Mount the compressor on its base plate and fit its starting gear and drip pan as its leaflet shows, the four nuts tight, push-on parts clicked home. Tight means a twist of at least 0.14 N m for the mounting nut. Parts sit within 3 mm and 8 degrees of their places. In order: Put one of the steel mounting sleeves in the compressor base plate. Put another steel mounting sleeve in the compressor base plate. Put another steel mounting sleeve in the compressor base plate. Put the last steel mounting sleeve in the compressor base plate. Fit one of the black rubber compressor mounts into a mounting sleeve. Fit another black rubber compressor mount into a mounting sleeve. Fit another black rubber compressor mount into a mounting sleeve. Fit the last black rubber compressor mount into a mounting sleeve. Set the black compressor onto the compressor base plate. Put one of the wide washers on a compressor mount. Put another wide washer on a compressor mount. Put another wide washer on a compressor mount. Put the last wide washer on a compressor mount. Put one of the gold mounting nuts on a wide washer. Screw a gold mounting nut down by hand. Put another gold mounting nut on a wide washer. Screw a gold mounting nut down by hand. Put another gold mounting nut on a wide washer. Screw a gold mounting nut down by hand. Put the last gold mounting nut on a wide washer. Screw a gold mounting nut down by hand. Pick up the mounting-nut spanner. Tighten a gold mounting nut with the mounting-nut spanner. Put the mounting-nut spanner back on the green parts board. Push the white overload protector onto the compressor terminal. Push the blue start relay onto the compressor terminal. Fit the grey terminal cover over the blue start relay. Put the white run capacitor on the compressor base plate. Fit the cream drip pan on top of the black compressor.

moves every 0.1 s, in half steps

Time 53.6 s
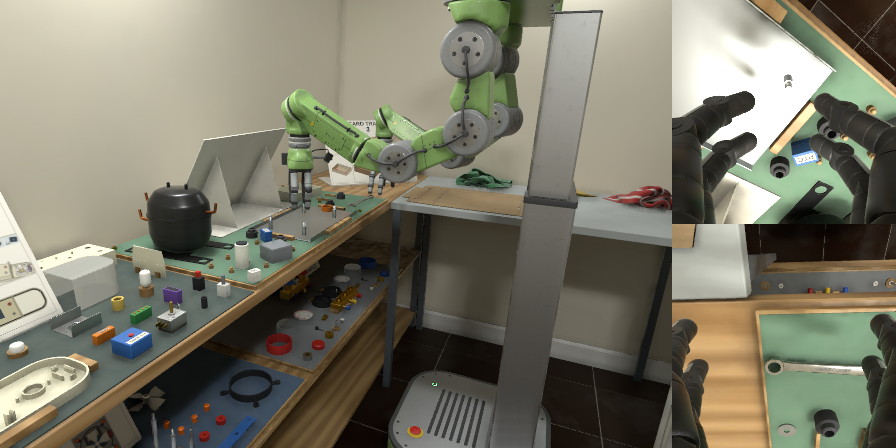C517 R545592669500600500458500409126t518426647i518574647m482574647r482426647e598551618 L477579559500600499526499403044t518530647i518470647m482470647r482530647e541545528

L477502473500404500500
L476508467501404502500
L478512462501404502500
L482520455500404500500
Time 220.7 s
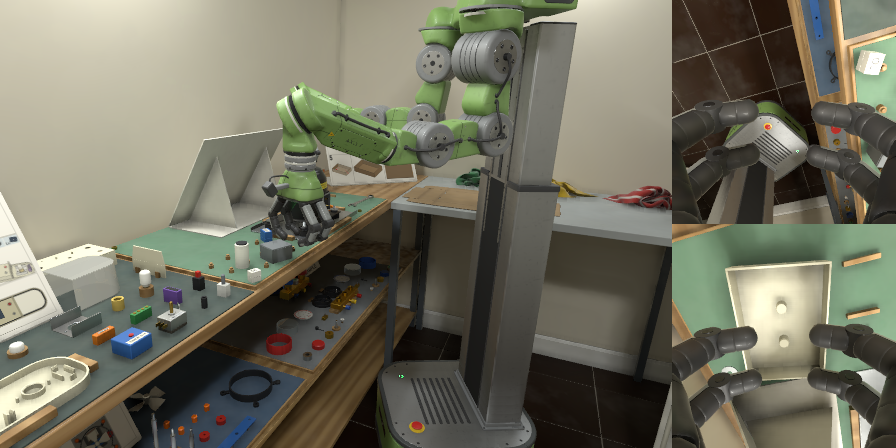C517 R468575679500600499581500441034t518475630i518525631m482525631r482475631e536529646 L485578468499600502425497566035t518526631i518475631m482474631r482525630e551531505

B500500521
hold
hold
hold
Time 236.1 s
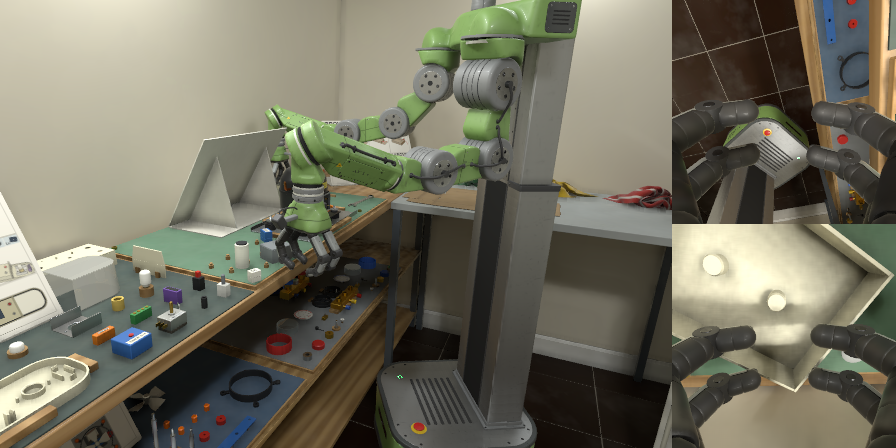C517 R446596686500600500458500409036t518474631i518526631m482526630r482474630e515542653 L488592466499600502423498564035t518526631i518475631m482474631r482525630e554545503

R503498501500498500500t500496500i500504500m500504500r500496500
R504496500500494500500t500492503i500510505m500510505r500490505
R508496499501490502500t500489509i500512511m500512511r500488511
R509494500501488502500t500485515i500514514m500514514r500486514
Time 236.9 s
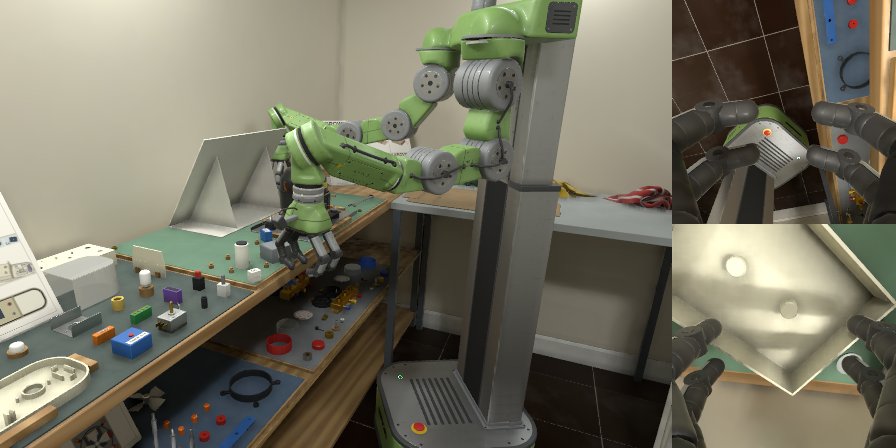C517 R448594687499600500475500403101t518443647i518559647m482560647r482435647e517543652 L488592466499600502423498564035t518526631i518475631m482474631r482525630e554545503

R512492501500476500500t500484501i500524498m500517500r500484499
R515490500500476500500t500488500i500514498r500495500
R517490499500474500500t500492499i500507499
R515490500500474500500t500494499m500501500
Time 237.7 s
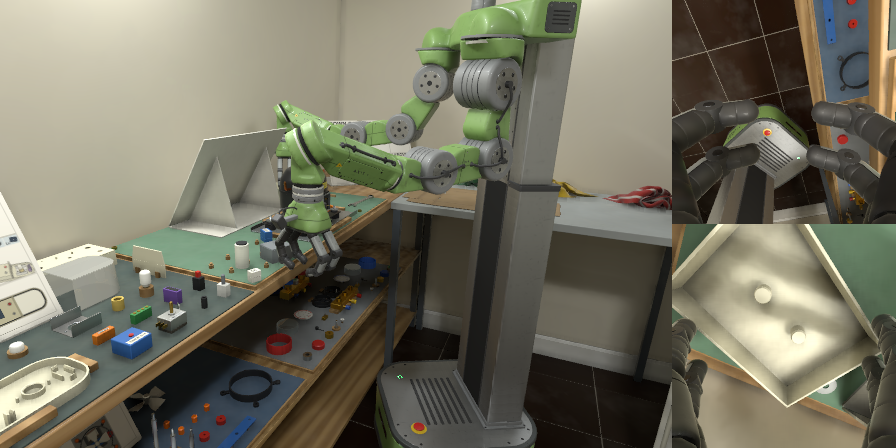C517 R454591687500600500512500401126t519426647i518574647m482574647r482426646e521543652 L488592466499600502423498564035t518526631i518475631m482474631r482525630e554545503

R513490501500474500500
R513490501500476500500
R515492500500476500500
R513492501500476500500
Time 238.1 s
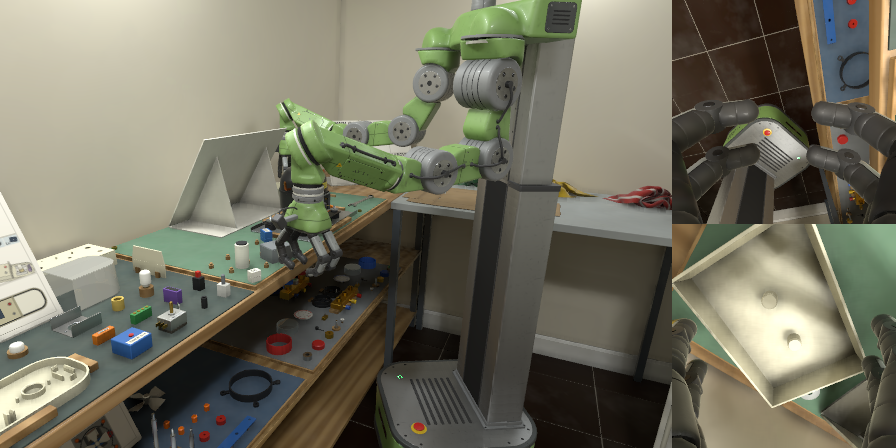C517 R456590688499600500531500405126t519426647i518574647m482574647r482426646e523543652 L488592466499600502423498564035t518526631i518475631m482474631r482525630e554545503

R513492501500476500500
R513492501500478500500
R513494499500480500500
R511494500500482500500
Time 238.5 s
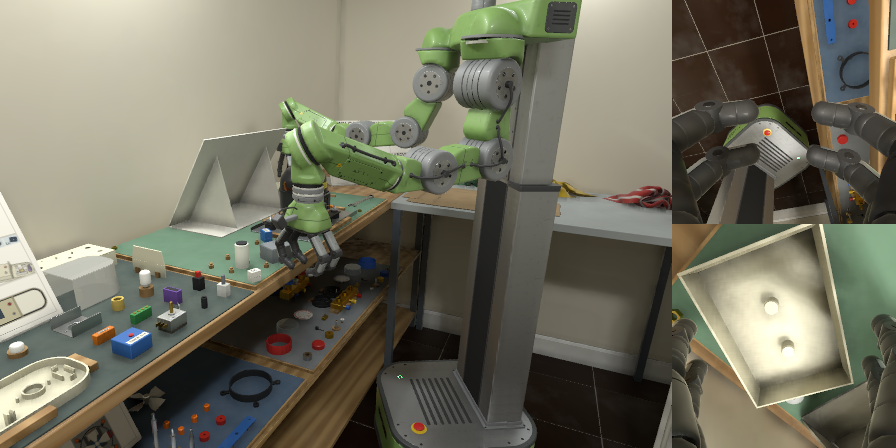C517 R458589688499600500545500411126t519426647i518574647m482574647r482426646e525543651 L488592466499600502423498564035t518526631i518475631m482474631r482525630e554545503

R509492500500484500500
R507496501500488500500
R506496499500490500500
R506496499500492500500
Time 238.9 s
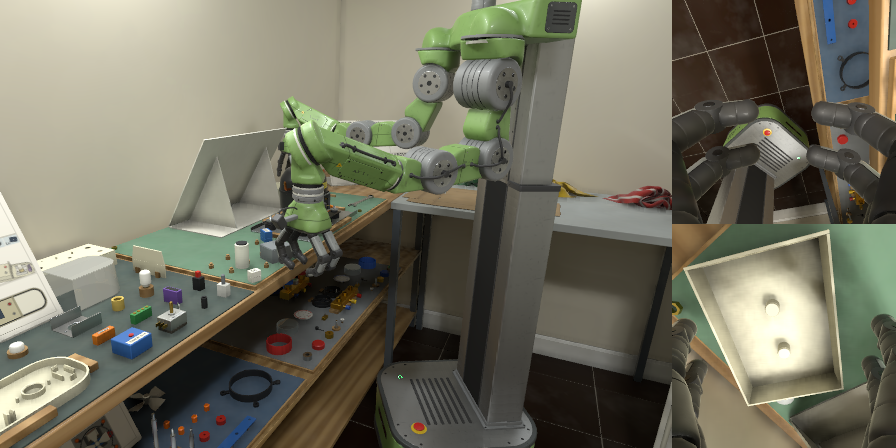C517 R459588688499600500553500415126t519426647i518574647m482574647r482426646e525543651 L488592466499600502423498564035t518526631i518475631m482474631r482525630e554545503

R506496499500494500500
hold
hold
hold
R492508501502484499500
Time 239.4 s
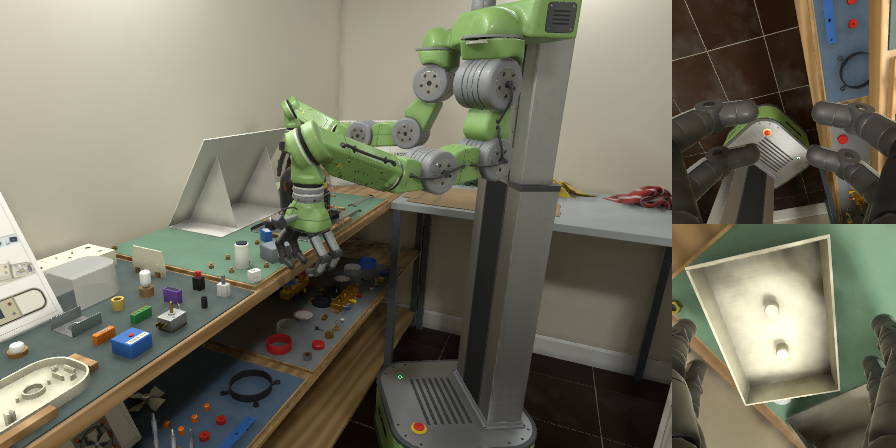C517 R460588688499600500555500416126t519426647i518574647m482574647r482426646e526542651 L488592466499600502423498564035t518526631i518475631m482474631r482525630e554545503

R483518501502470499500
R485526500500474500500
R493532499500486500500
R497532499500494500500
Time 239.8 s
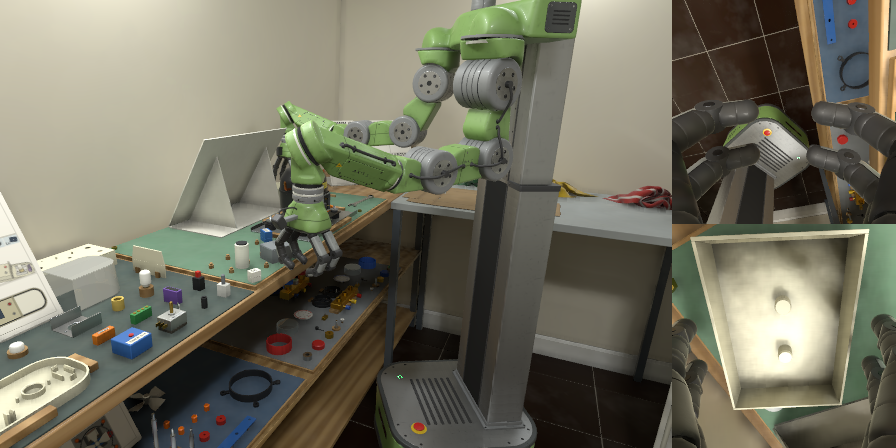C517 R457593688501600500568500427126t519426647i518574647m482574647r482426646e523543652 L488592466499600502423498564035t518526631i518475631m482474631r482525630e554545503

R502526499
hold
hold
R502498499
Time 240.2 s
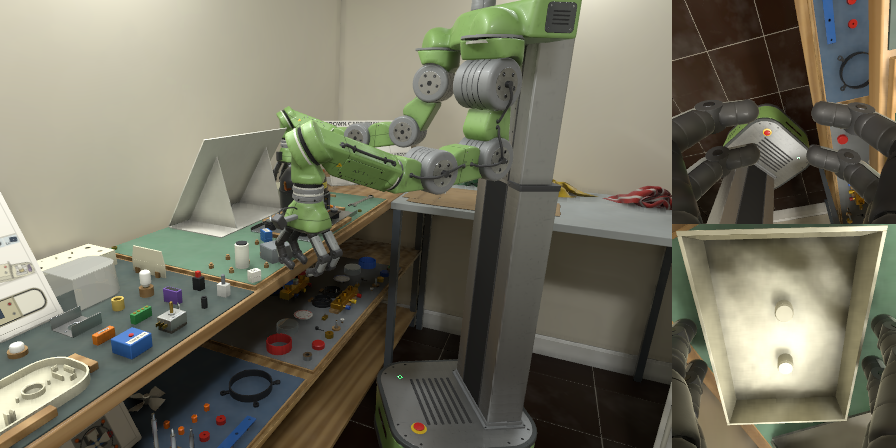C517 R457597688501600500568500427126t519426647i518574647m482574647r482426646e524544652 L488592466499600502423498564035t518526631i518475631m482474631r482525630e554545503

hold
Rt500503500i500497500m500497500r500504501
Rt500509500i500491500m500492500r500509501
Rt500512500i500489500m500488500r500513501
Rt500510499i500489499m500489499r500511499
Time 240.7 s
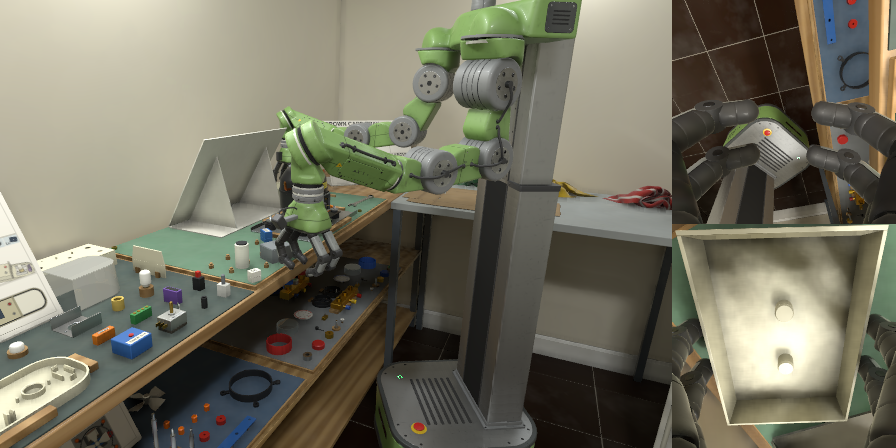C517 R457597688500600500568500427116t519434647i518566647m482566647r482434647e524545652 L488592466499600502423498564035t518526631i518475631m482474631r482525630e554545503

Rt500507499i500496499m500496499r500503499
Rt500500501i500493502m500493502r500506502
Rt500510504i500478504m500478504r500521504
Rt500520504i500463503m500463503r500536503
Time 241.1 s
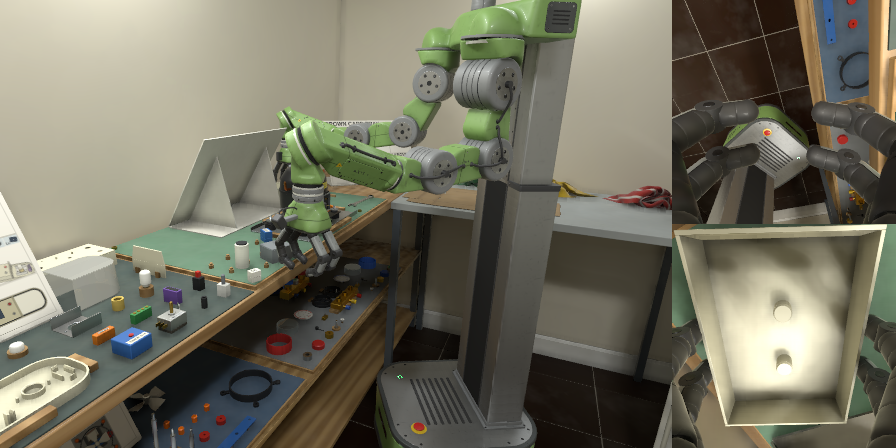C517 R457597688501600500568500427112t519435647i518563647m482563647r482436647e524545652 L488592466499600502423498564035t518526631i518475631m482474631r482525630e554545503

Rt500524503i500462501m500462501r500540501
Ri500464501
Rm500464501
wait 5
R508488499500496500500
R514478498500490500500
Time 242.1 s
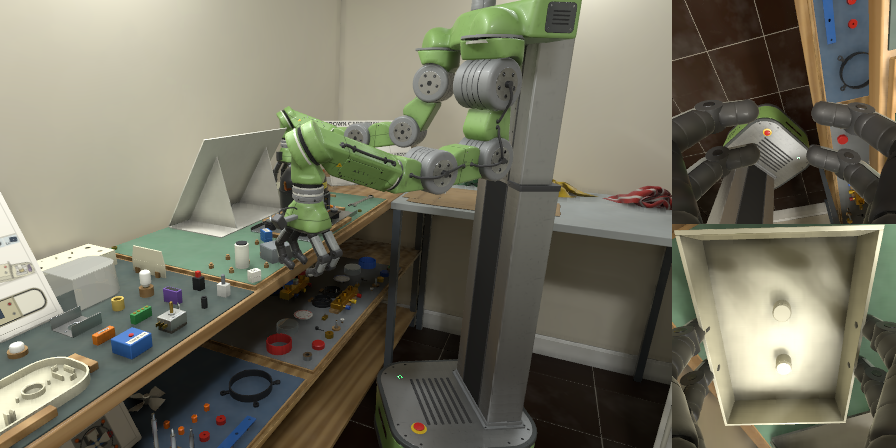C517 R457596688501600500569499428110t519436648i518562647m482562647r482436647e524544651 L488592466499600502423498564035t518526631i518475631m482474631r482525630e554545503

R532480492501480502500
R548490489500472500500
R556496488500466500500
R556498488500466500500
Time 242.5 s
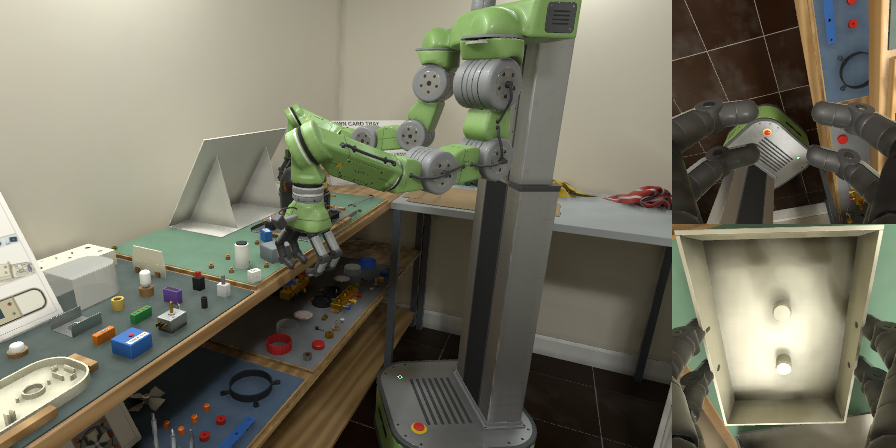C517 R465594686500600500581500442110t519436648i518562647m482562647r482436647e531547649 L488592466499600502423498564035t518526631i518475631m482474631r482525630e554545503

R551502490501470497500
R541508493499474498500
R524512496499484498500
R512516497
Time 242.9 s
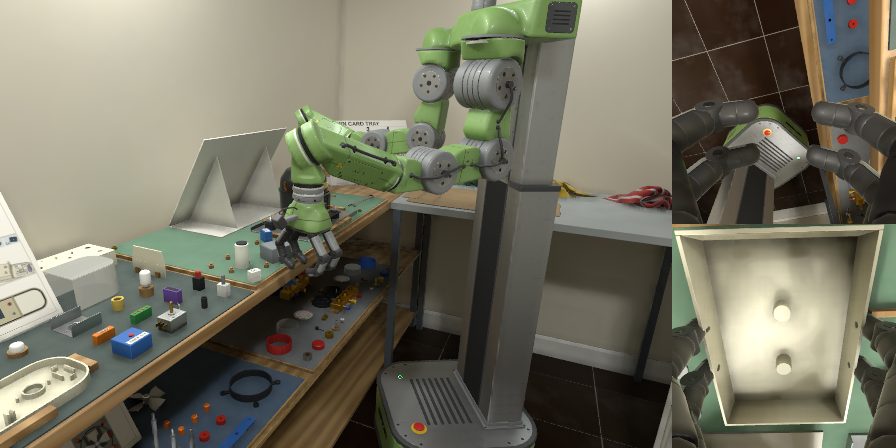C517 R473596685500600501591500458110t519436648i518562647m482562647r482436647e538549646 L488592466499600502423498564035t518526631i518475631m482474631r482525630e553545503

hold
R502502499
hold
hold
Rt500512502i500482502m500481502r500520503
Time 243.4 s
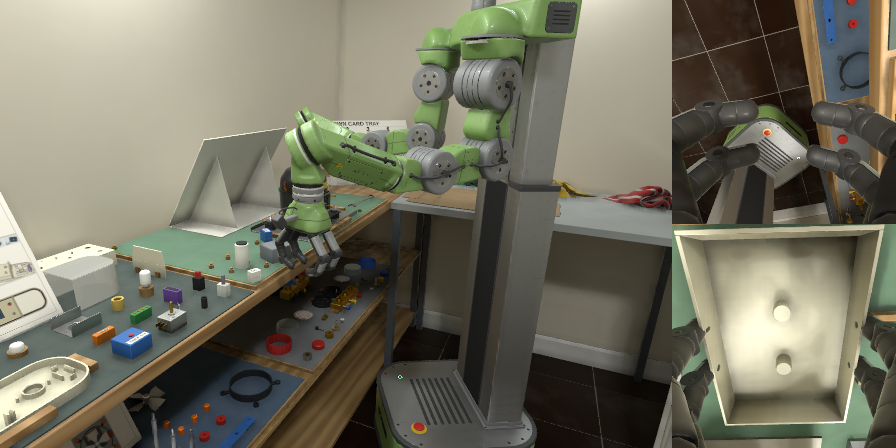C517 R474597685501600501591500458110t519436648i518562647m482562647r482436647e538550645 L488592466499600502423498564035t518526631i518475631m482474631r482525630e554545503

Rt500501500i500500501m500500501r500500501
Rt500499500i500501500m500501500r500499500
Rt500498500i500501500m500501500r500499500
Rt500498500i500501500m500501500r500498500
Rt500498500i500502500m500502500r500498500
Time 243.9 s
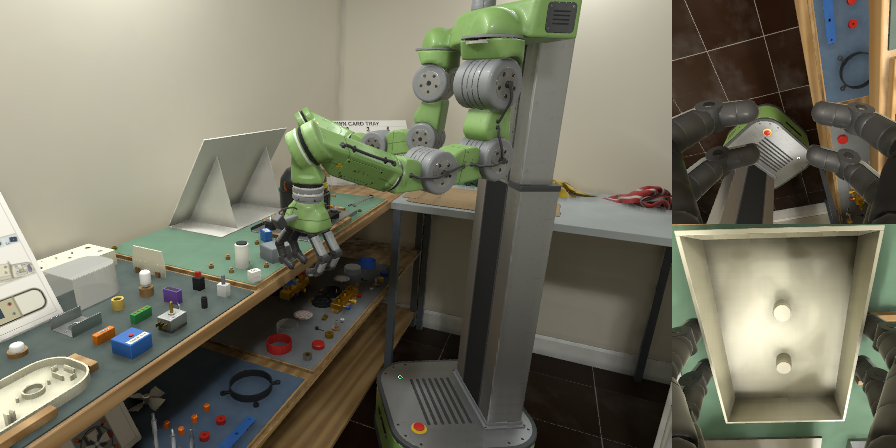C517 R474597685501600501591500458117t519433647i518565647m482565647r482433647e538550645 L488592466499600502423498564035t518526631i518475631m482474631r482525630e554545503

Rt500493500i500508500m500509500r500493500
R502500499i500508500
hold
hold
hold
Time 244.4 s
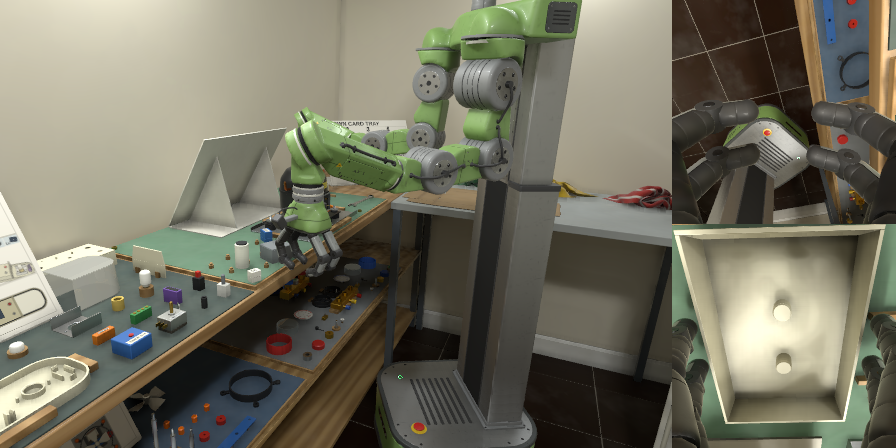C517 R474597685501600501591500458126t519426647i518574647m482574647r482426647e538550645 L488592466499600502423498564035t518526631i518475631m482474631r482525630e553545503

hold
R502488499
R502470499t500500499
R503460501
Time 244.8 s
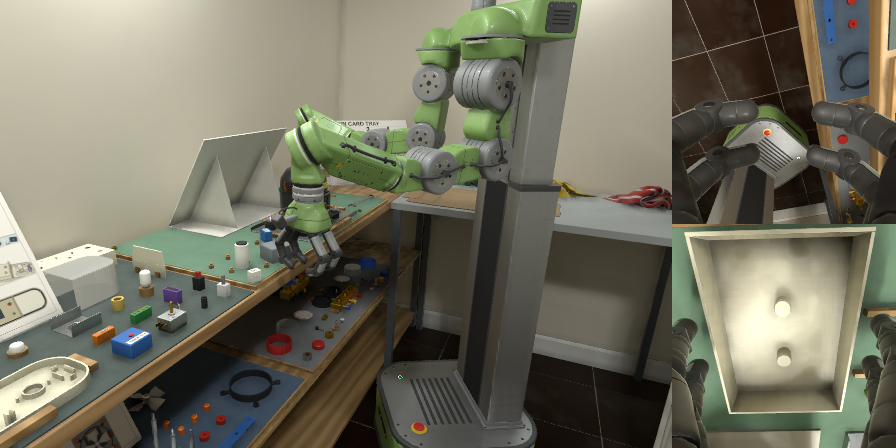C517 R474593685500600501591500458126t519426647i518574647m482574647r482426647e538549646 L488592466499600502423498564035t518526631i518475631m482474631r482525630e553545503

R503460501
R502470499
hold
R502496499
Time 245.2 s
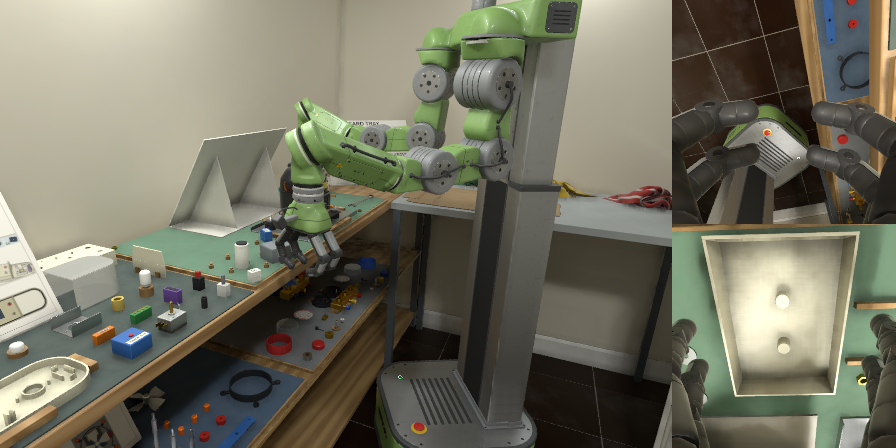C517 R474589685501600501591500458126t519426646i518574647m482574647r482426647e537545646 L488592466499600502423498564035t518526631i518475631m482474631r482525630e554545503

hold
hold
R500496500500506500500t500506500i500495499m500495499r500505499
R497496499500512500500t500512500i500489499m500489499r500511499
R494494501500520500500t500512500i500490499m500489499r500510499
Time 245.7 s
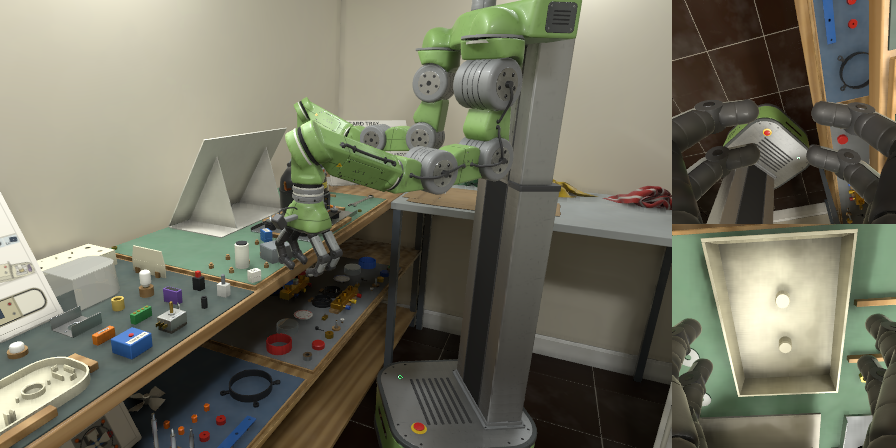C517 R473588685501600501589499454120t519432647i518568647m482568647r482432647e537545646 L488592466499600502423498564035t518526631i518475631m482474631r482525630e553545503

R492494501501524502500t500510500i500489500m500489500r500511500
R487492501501528502500t500506500i500488500m500488500r500512500
R487494499500532500500t500505500i500488500m500487500r500512500
R485492500500536500500t500505500i500488500m500488500r500511500
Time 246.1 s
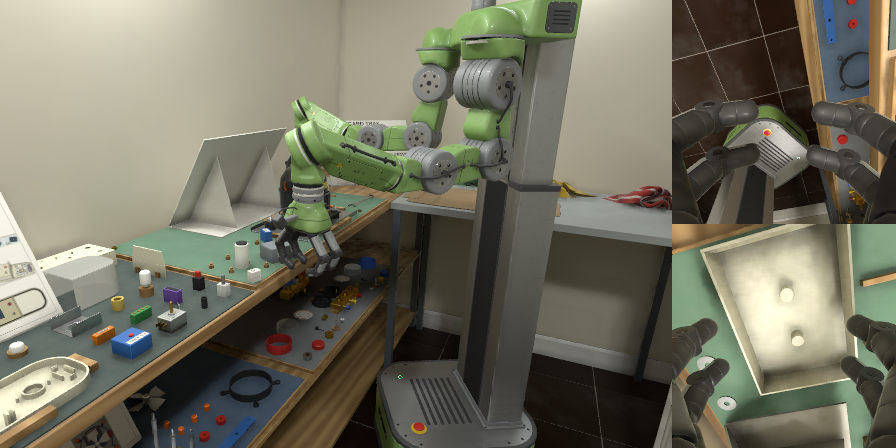C517 R470587685501600501577500437095t519443647i518553647m482553647r482447647e534545647 L488592466499600502423498564035t518526631i518475631m482474631r482525630e554545503

R485494500500536500500t500506500i500488497m500488496r500512497
R483496501501536502500t500507500i500488492m500488491r500512492
R483496501501536502500t500508500i500487487m500487486r500513487
R481496502501536502500t500509498i500488487m500488488r500512487
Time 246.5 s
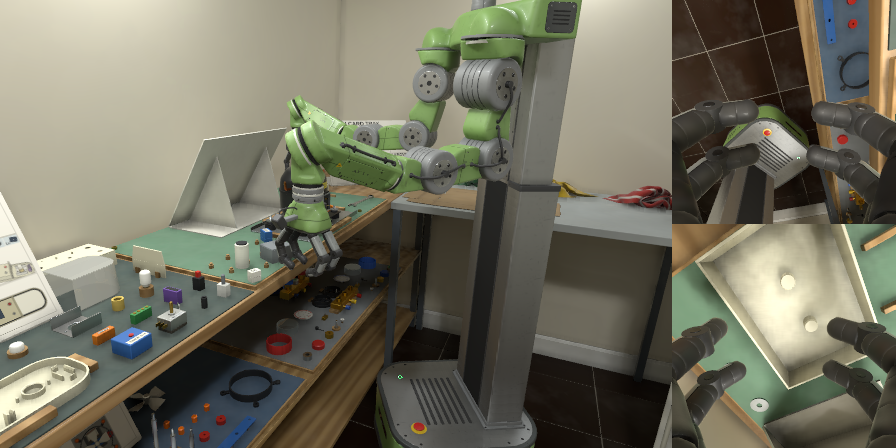C517 R466587685501600501558500418070t518451647i518537639m482537638r482463639e531545648 L488592466499600502423498564035t518526631i518475631m482474631r482525630e554545503

R481496502500536500500t500510494i500489491m500489492r500511491
R479500503500536500500t500509491i500497496m500496497r500503496
R479500503499536503500t500510487i500498499m500497499r500502499
R477502502499534503500t500511489i500498500m500498500r500503500
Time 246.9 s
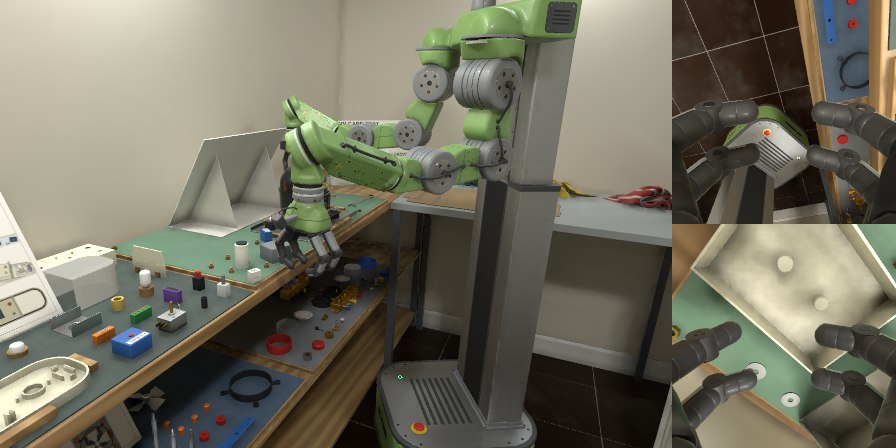C517 R462587686501600500534500406049t518464637i518529631m482528631r482471631e527545650 L488592466499600502423498564035t518526631i518475631m482474631r482525630e554545503

R475504503501534502500t500510493i500497500r500503500
R475508503501536502500t500502502i500494498m500494498r500506498
R474508501501536502500t500494503i500499500m500499500r500501500
R476510500501536502500t500499499
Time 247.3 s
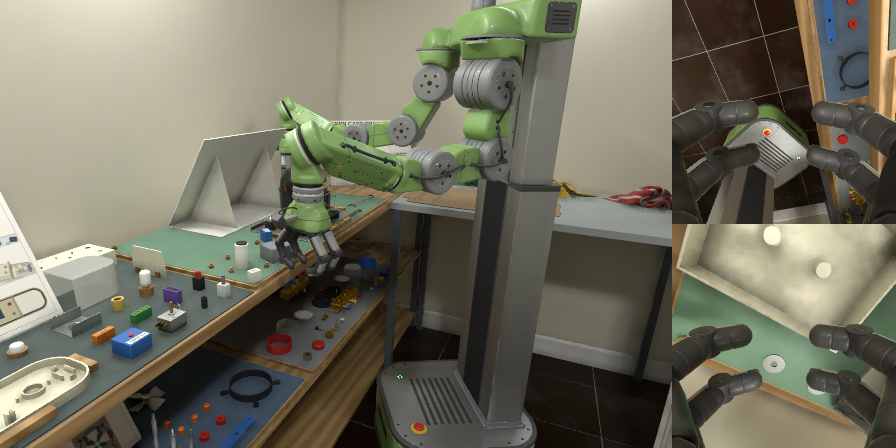C517 R456588686500600500511500401038t518471633i518525630m482524630r482475630e522545651 L488592466499600502423498564035t518526631i518475631m482474631r482525630e554545503

R478512499500536500500t500502497m500502501
R478512501500536500500t500504497
R478512501501534502500
R480514500501534502500t500503500
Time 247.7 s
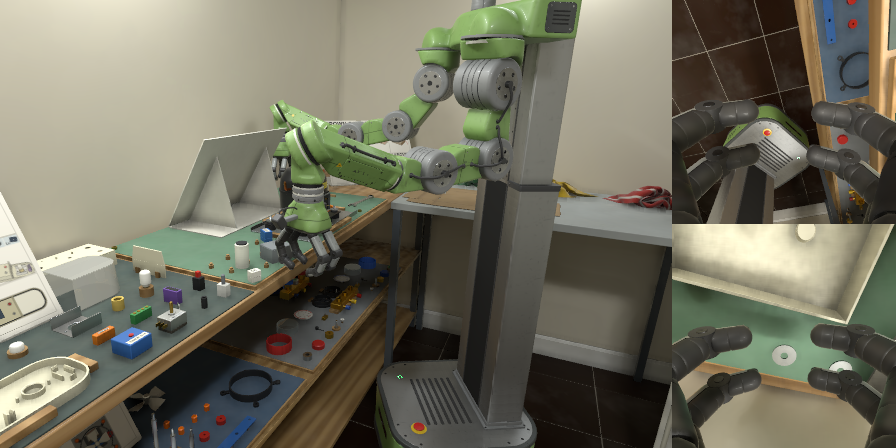C517 R450592687501600500482500402039t518471631i518526631m482525631r482474631e518544652 L488592466499600502423498564035t518526631i518475631m482474631r482525630e554545503

R483514497501530502500
R486512498501526502500t500502500
R490508498501520502500
R495506498499516503500
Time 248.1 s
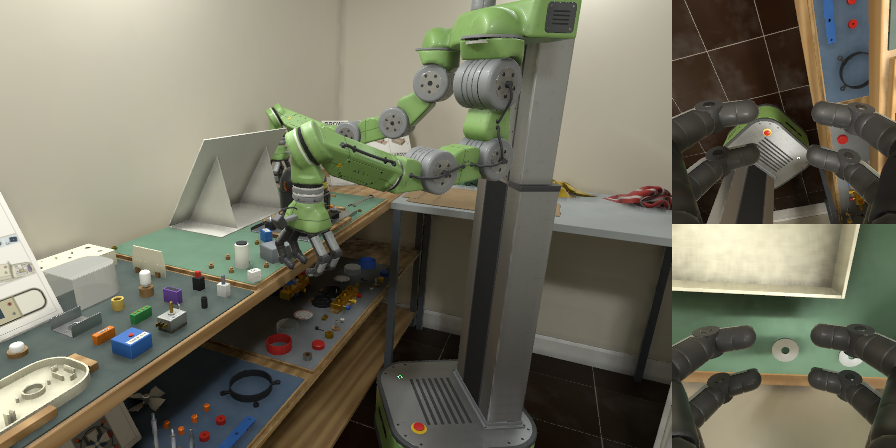C517 R447595686500600500463500407036t518474631i518526631m482526631r482474631e515543653 L488592466499600502423498564035t518526631i518475631m482474631r482525630e554545503

R497504499501510502500
R500500500500506500500
hold
R502498499
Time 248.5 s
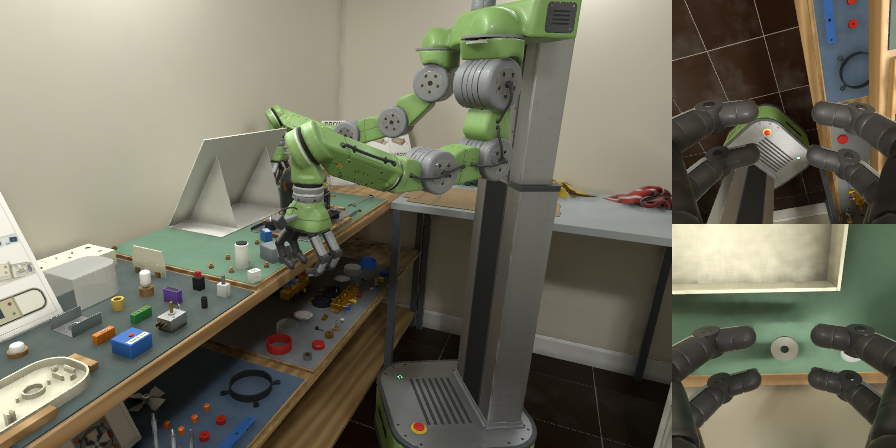C517 R446596686500600500458500409036t518474631i518526631m482526631r482474631e515543653 L488592466499600502423498564035t518526631i518475631m482474631r482525630e554545503

hold
R502500499
R502518499
R502536499
R500542500501500502500
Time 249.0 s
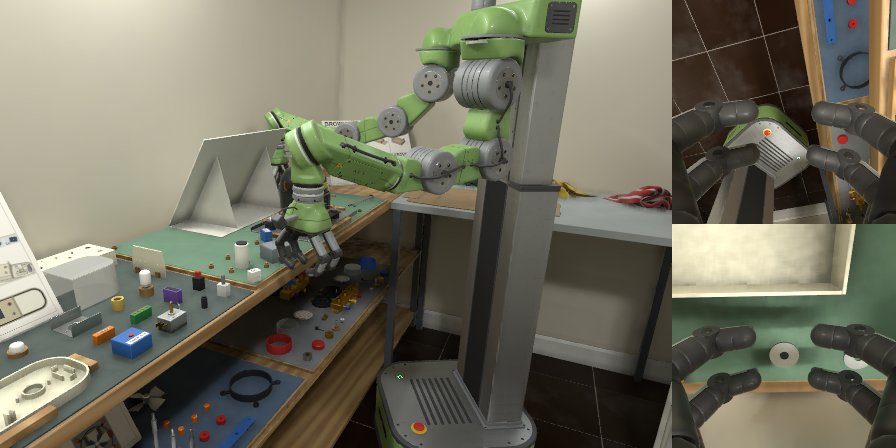C517 R446600686500600500458500409036t518474631i518526631m482526631r482474631e515544653 L488592466499600502423498564035t518526631i518475631m482474631r482525630e554545503

R500538500
R502524499
hold
hold
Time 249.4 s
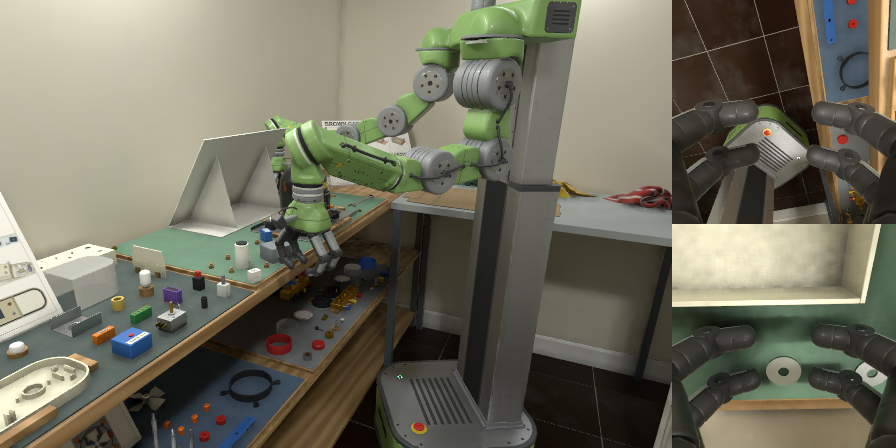C517 R445605686500600500458500409036t518474631i518526630m482526631r482474631e515545652 L488592466499600502423498564035t518526631i518475631m482474631r482525630e554545503

hold
hold
R504498500
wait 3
Rt500505500i500495500m500495500r500505500
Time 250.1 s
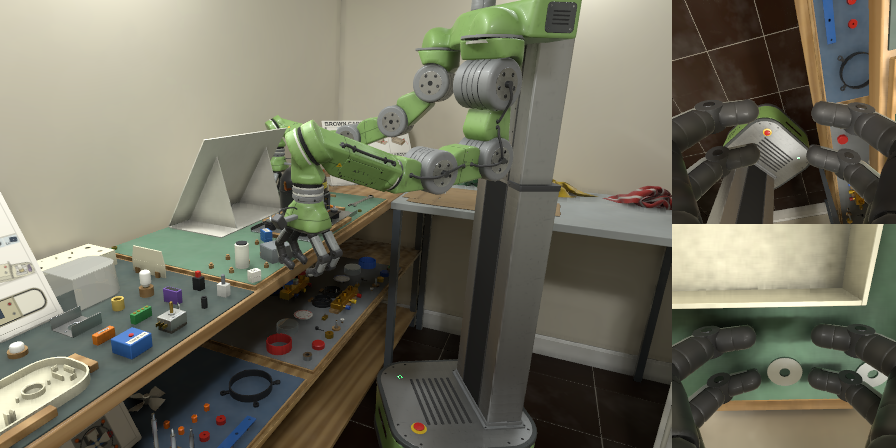C517 R446605686499600500458500409036t518474631i518526631m482526631r482474631e516546652 L488592466499600502423498564035t518526631i518475631m482474631r482525630e554545503

hold
Ri500495500m500495500r500505500
Rt500502500i500495500m500495500r500505500
Rt500502500i500495500m500495500r500505500
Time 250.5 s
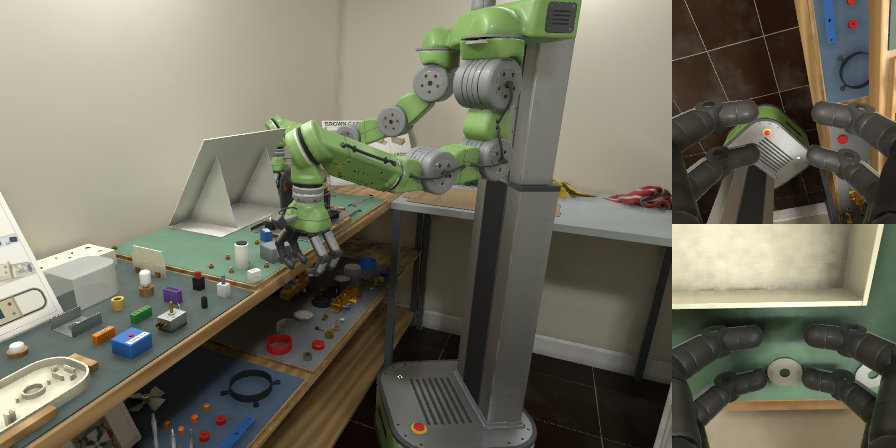C517 R446605686499600500458500409026t518479631i518521630m482520631r482480631e516546652 L488592466499600502423498564035t518526631i518475631m482474631r482525630e554545503

Rt500502500i500495500m500495500r500505500
Rt500503500i500495500m500498500r500502500
R504500498t500504500i500495500m500500499r500500499
Rt500504500i500495500m500500499r500500499
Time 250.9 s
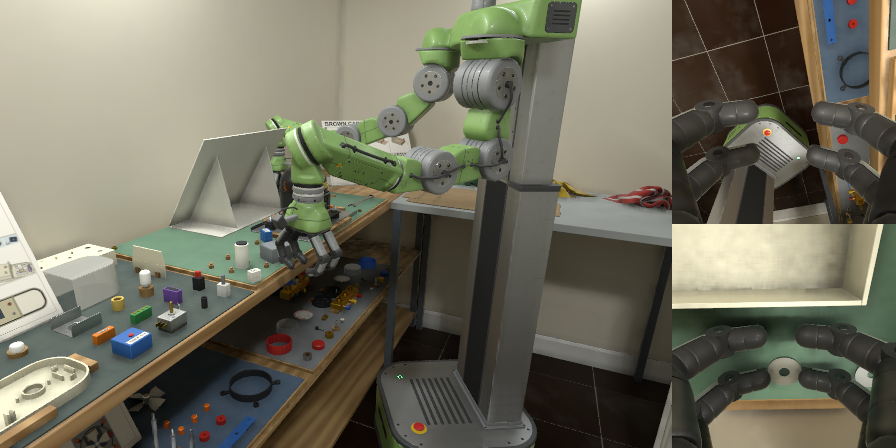C517 R446605686499600500458500409017t518482631i518515631m482518631r482481631e516546652 L488592466499600502423498564035t518526631i518475631m482474631r482525630e554545503

Rt500504500i500495500
Rt500504500i500495500
R502498499i500495500
Rt500504500i500495500
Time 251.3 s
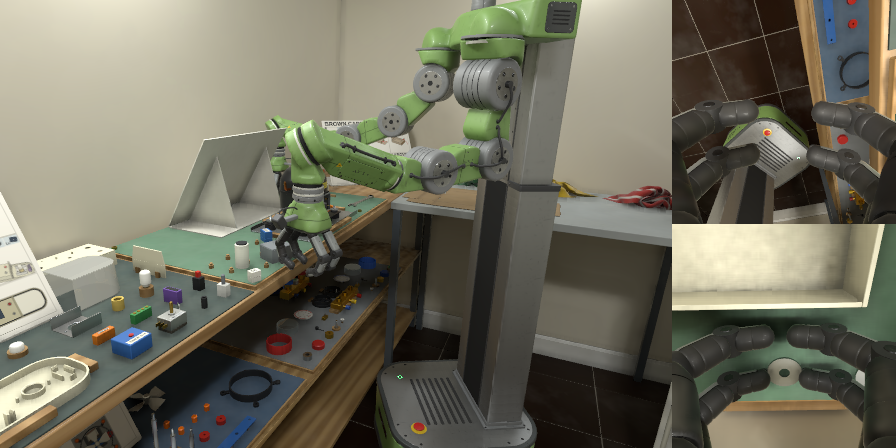C517 R446605686499600500458500409007t518487631i518509631m482519631r482481631e516546652 L488592466499600502423498564035t518526631i518475631m482474631r482525630e554545503

Ri500495500
Rt500503500
Rt500503500
Rt500503500
Rt500504500
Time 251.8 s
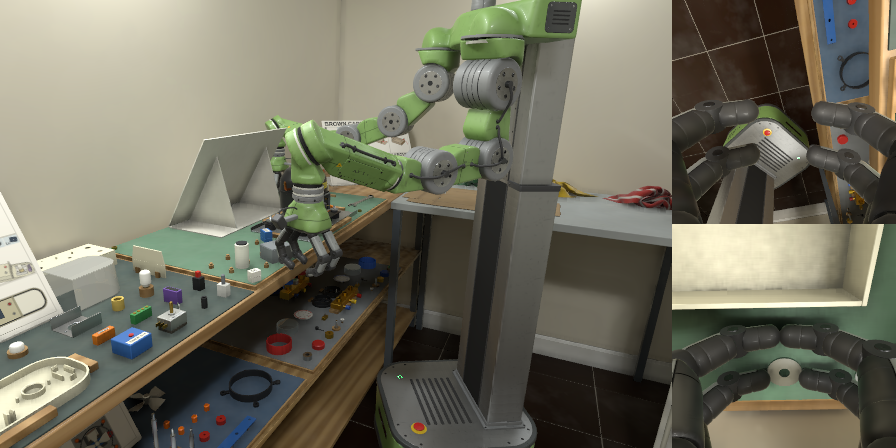C517 R446605686499600500458500409000t518491631i518505631m482519631r482481631e516546652 L488592466499600502423498564035t518526631i518475631m482474631r482525630e554545503

R502500499
Rt500504500
Rt500499499m500499500r500501500
R502500499t500501498i500495497m500496498r500504498
R502498499t500502497i500494496m500494497r500506497
hold
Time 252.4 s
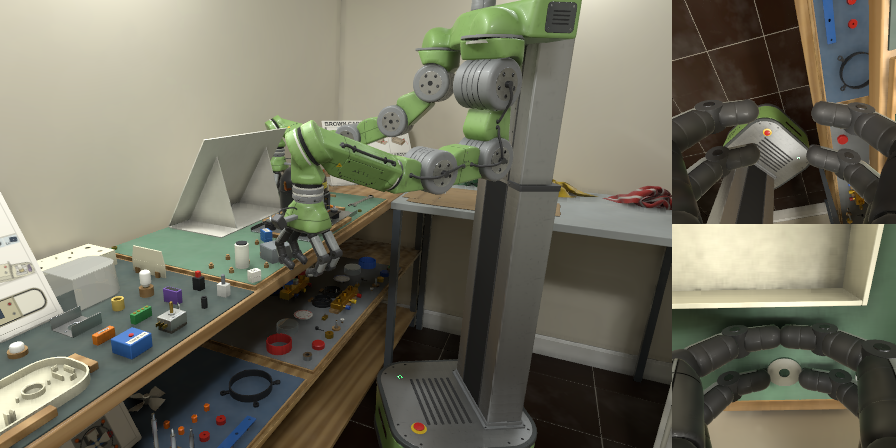C517 R446605687500600500458500409000t518492630i518504630m482518630r482481630e515546652 L488592466499600502423498564035t518526631i518475631m482474631r482525630e554545503

Rm500494498r500506498
R504498498
hold
R502498499
hold
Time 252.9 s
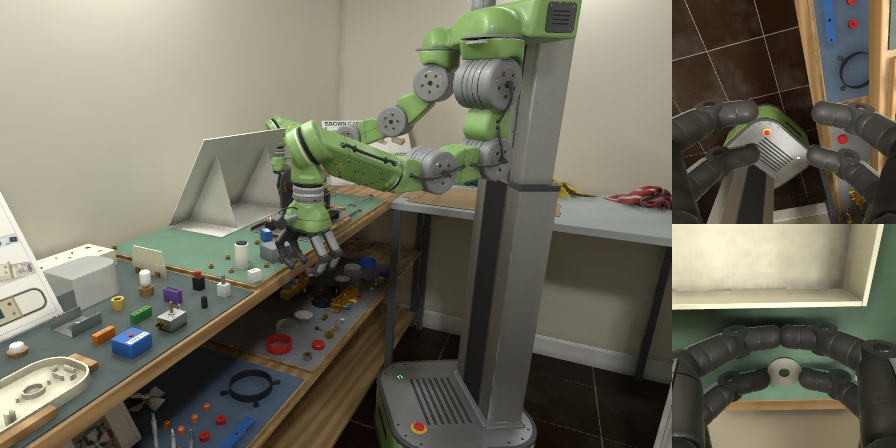C517 R446605686499600500458500409000t518492630i518504630m482518631r482481631e516546652 L488592466499600502423498564035t518526631i518475631m482474631r482525630e554545503

hold
hold
Rt500501499i500497499m500497498r500503498
Ri500498499
hold
Rt500501500
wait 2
Rt500501499
R504492498
R504482498
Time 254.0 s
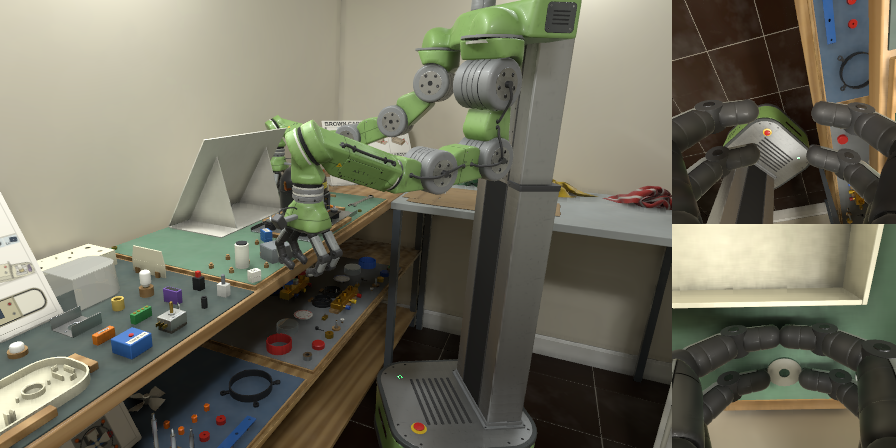C517 R446605687499600500458500409000t518491630i518504630m482518630r482481630e516546652 L488592466499600502423498564035t518526631i518475631m482474631r482525630e554545503

R502466499
R502446499
R502424499
R502404499
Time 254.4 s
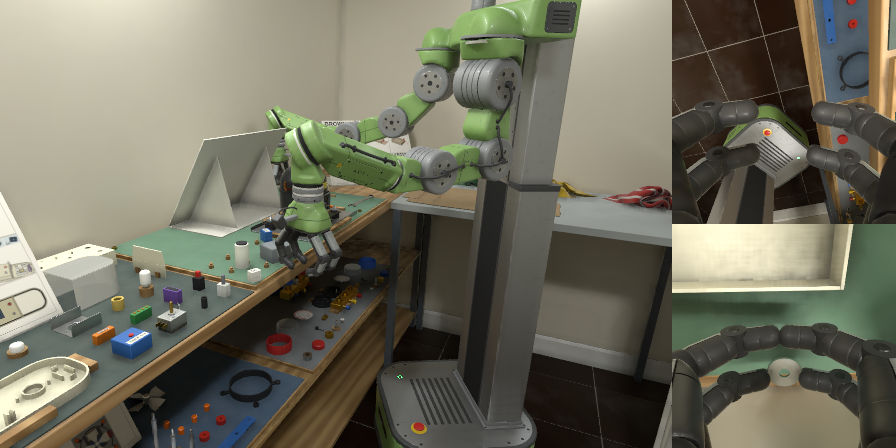C517 R446594687499600500458500409000t518491630i518504630m482518630r482481630e515543653 L488592466499600502423498564035t518526631i518475631m482474631r482525630e554545503

R511402495499494498500
R526420484499480498500
R548450470499462498500
R575480453499438498500
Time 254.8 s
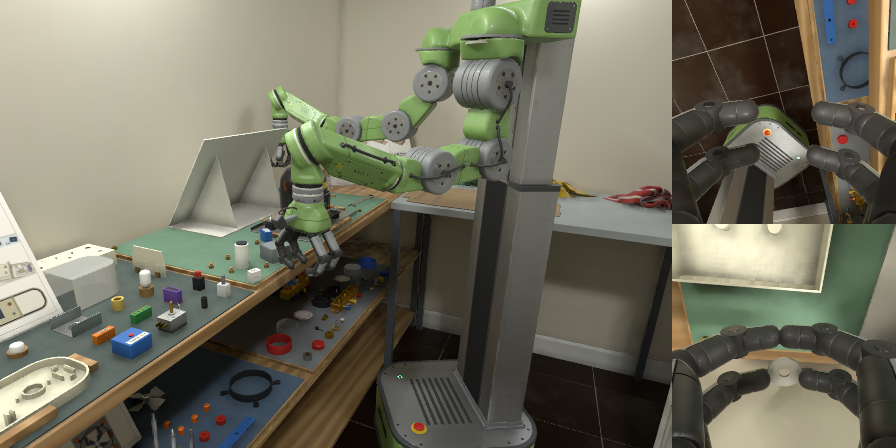C517 R450578684499600500472500404000t518491630i518504630m482518630r482481630e518539651 L488592466499600502423498564035t518526631i518475631m482474631r482525630e554545503

R594504440499422498500
R596516431501412497500
R586520422500408496500t500502499i500497499
R572522413500404496500
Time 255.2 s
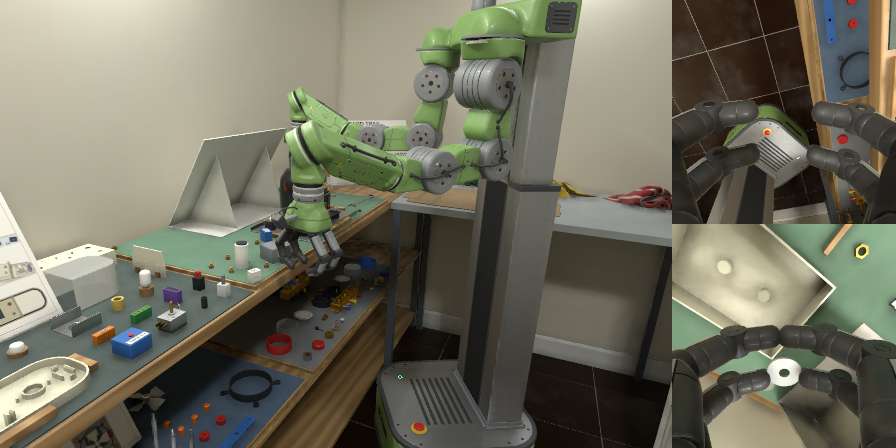C517 R469580670498600501532502405000t518491630i518504630m482518630r482481630e536545640 L488591466499600502423498564035t518526631i518475631m482474631r482525630e554545503

R558524404498402496500
R543524395498400496500
R530524390498398496500i500498499
R515526388498398496500
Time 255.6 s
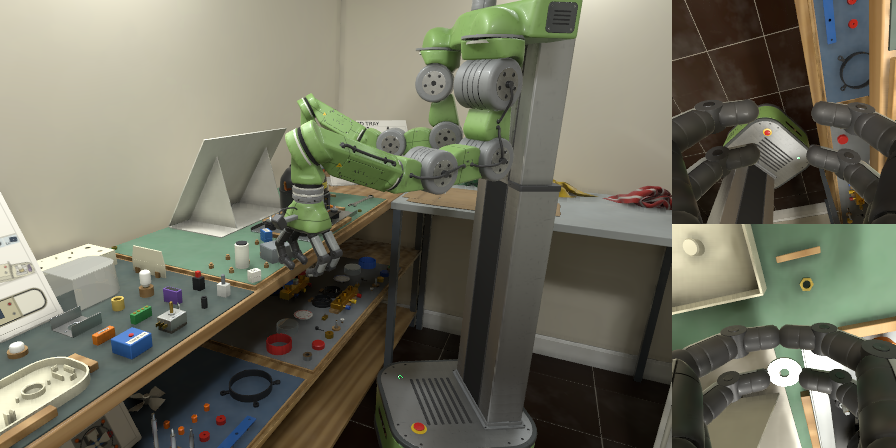C517 R478585648499600500586501450000t518491630i518504630m482518630r482481630e550547629 L488592466499600502423498564035t518526631i518475631m482474631r482525630e553545503

R502526387498400496500
R489526389499404498500
R484524402497416499500
R484518426497436499500
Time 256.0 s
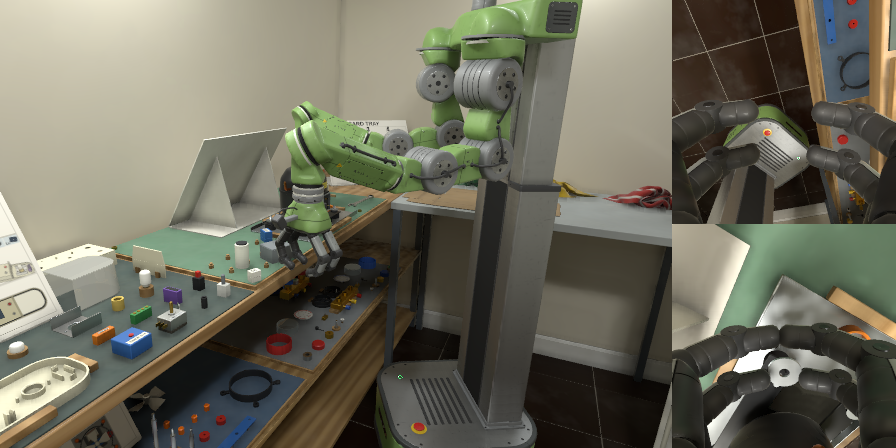C517 R477590625501600500599499517000t518491630i518504630m482518630r482481630e551547623 L488592466499600502423498564035t518526631i518475631m482474631r482525630e553545503

R488512455498460501500
R495504478498482501500
R500500496498494501500t500501500
hold
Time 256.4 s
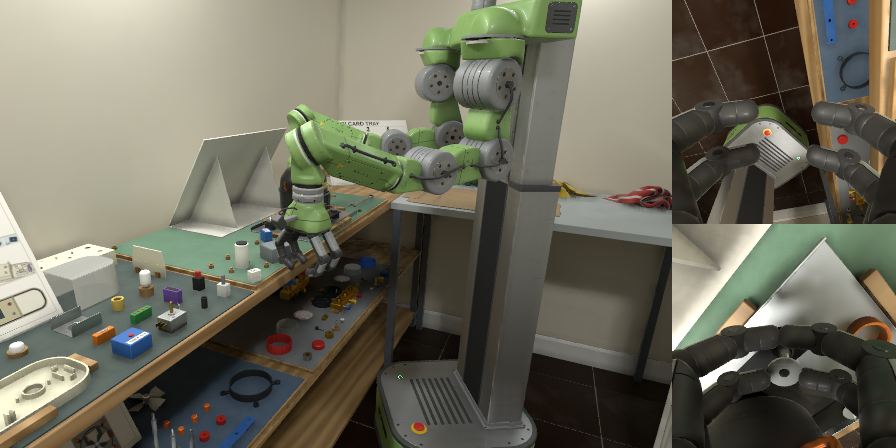C517 R475592619501600500594499535000t518491630i518504630m482518630r482481630e549547621 L488592466499600502423498564035t518526631i518475631m482474631r482525630e553545503

Rt500501499
hold
hold
R501500502
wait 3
R503500501
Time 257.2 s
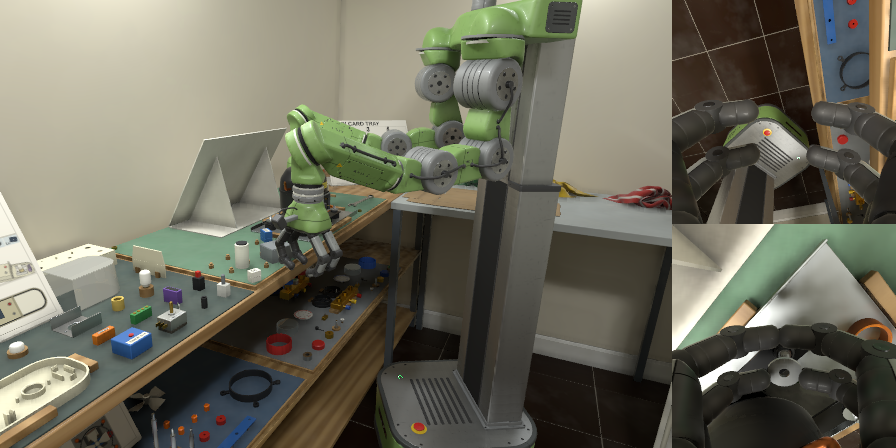C517 R475592619501600500594499535000t518491630i518504630m482518630r482481630e549547621 L488592466499600502423498564035t518526631i518475631m482474631r482525630e553545503

R503506503
R502512504
R502514504
R501514502
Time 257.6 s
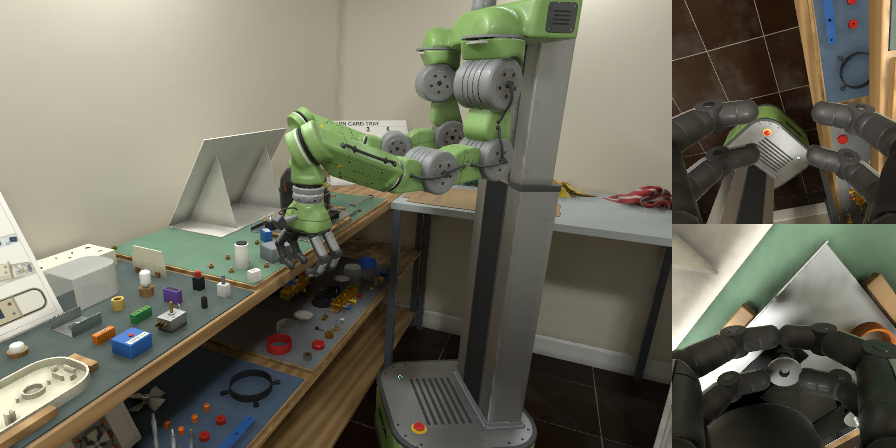C517 R475594620501600500594499535000t518491630i518504630m482518630r482481630e549548621 L488592466499600502423497564035t518526631i518475631m482474631r482525630e553545503

R503516501
R503514501t500502499
R503508501
hold
